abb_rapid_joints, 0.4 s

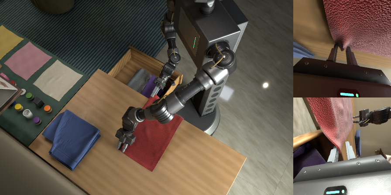R joints 0 16 -78 90 40 -8 103, 348 32 820, 78 55 -31, 25 18 95, 23. L joints 70 13 -125 56 -43 -34 -5, 665 294 819, 50 36 -78, -58 82 0, 26. Torso joints 877. Base. Camera 667 834 2482, -15 -43 -89, -93 37 -3
T_ROB_R: MoveAbsJ [0.0,16.3,-77.9,90.1,39.7,-8.4,103.3], vmax, fine, tool0;
T_ROB_R: g_MoveTo 22.9;
T_ROB_L: MoveAbsJ [69.9,13.1,-125.5,55.6,-43.2,-34.3,-5.0], vmax, fine, tool0;
T_ROB_L: g_MoveTo 26.4;
Set_torso [877.4];
Set_base [0.0,0.0,0.0];

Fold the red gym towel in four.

T_ROB_R: MoveAbsJ [0.0,16.1,-77.8,89.3,39.5,-7.8,103.6], vmax, fine, tool0;
T_ROB_R: g_MoveTo 15.9;
T_ROB_L: MoveAbsJ [69.7,13.5,-125.7,55.8,-42.7,-34.1,-5.2], vmax, fine, tool0;
T_ROB_L: g_MoveTo 17.2;
